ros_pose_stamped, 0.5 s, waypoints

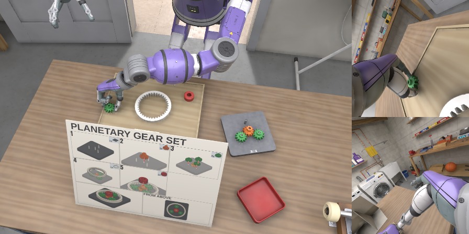R 464 -306 275, 74 41 -53, 48 -88 0, 96, tips 15 -12 123, 21 106 124, 4 106 125, -13 107 122. L 601 -174 24, 42 -7 -91, 15 99 0, 21, tips 15 -22 125, 15 -73 126, 6 -44 74, -10 -40 66. Base. Camera 1100 215 905, -50 -14 -85, -27 96 0
right_pose: {position: {x: 0.4639, y: -0.3063, z: 0.2751}, orientation: {x: -0.848, y: -0.216, z: -0.469, w: 0.120}}
right_gripper: {position: 0.0960}
right_thumb: {thumb_x: 0.0149, thumb_y: -0.0120, thumb_z: 0.1231}
right_index: {index_x: 0.0211, index_y: 0.1056, index_z: 0.1242}
right_middle: {middle_x: 0.0039, middle_y: 0.1063, middle_z: 0.1253}
right_ring: {ring_x: -0.0126, ring_y: 0.1067, ring_z: 0.1216}
left_pose: {position: {x: 0.6008, y: -0.1743, z: 0.0244}, orientation: {x: 0.074, y: 0.974, z: -0.018, w: 0.215}}
left_gripper: {position: 0.0206}
left_thumb: {thumb_x: 0.0150, thumb_y: -0.0225, thumb_z: 0.1247}
left_index: {index_x: 0.0146, index_y: -0.0725, index_z: 0.1258}
left_middle: {middle_x: 0.0062, middle_y: -0.0436, middle_z: 0.0738}
left_ring: {ring_x: -0.0098, ring_y: -0.0402, ring_z: 0.0660}
base: {forward: 0.0000, left: 0.0000, turn_left: 0.000}

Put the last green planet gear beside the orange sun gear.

right_pose: {position: {x: 0.4641, y: -0.3063, z: 0.2750}, orientation: {x: -0.848, y: -0.216, z: -0.469, w: 0.120}}
left_pose: {position: {x: 0.6004, y: -0.1702, z: 0.0485}, orientation: {x: 0.071, y: 0.974, z: -0.016, w: 0.215}}
left_gripper: {position: 0.0000}
left_thumb: {thumb_x: 0.0160, thumb_y: -0.0356, thumb_z: 0.1212}
left_index: {index_x: 0.0170, index_y: -0.0540, index_z: 0.1217}
left_middle: {middle_x: 0.0062, middle_y: -0.0436, middle_z: 0.0680}
left_ring: {ring_x: -0.0098, ring_y: -0.0403, ring_z: 0.0609}
